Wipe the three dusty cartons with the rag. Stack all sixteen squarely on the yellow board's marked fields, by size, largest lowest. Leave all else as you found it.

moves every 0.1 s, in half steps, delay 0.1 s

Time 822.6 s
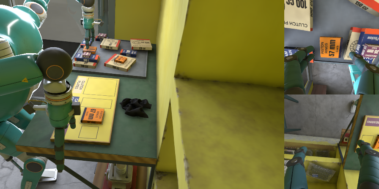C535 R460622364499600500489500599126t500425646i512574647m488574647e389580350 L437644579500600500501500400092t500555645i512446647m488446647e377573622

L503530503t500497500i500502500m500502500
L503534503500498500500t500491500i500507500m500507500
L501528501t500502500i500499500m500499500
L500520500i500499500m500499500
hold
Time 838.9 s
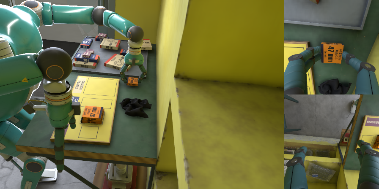C535 R460622364499600500489500599126t500425646i512574647m488574647e389580350 L502657506500600500600500501051t500534645i512467646m488467646e456600564

L500508500
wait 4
L500502500
hold
hold
hold
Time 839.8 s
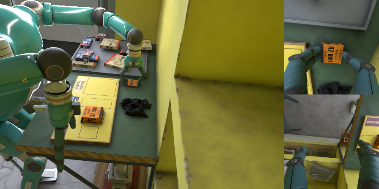C535 R460622364499600500489500599126t500425646i512574647m488574647e389580350 L502659506500600500600500501051t500534645i512467646m488467646e456601564

Lt500491499i500508499m500508499
Lt500499500i500501500m500501500
Lt500501500i500498500m500498500
Lt500502500i500497500m500497500
Lt500503500i500496500m500496500
Lt500507500i500493500m500493500
hold
Lt500504500
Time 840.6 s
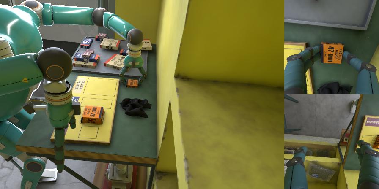C535 R460622364499600500489500599126t500425646i512574647m488574647e389580350 L502659506500600500600500501060t500539645i512462646m488462647e456601564

hold
hold
L500498500
hold
L500494500
L500490500
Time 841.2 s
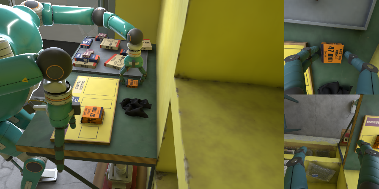C535 R460622364499600500489500599126t500425646i512574647m488574647e389580350 L502658506500600500600500501068t500543645i512458646m488458646e456601564

L497484506
L493476516500502500500
L493476519500504500500
L496488510
hold
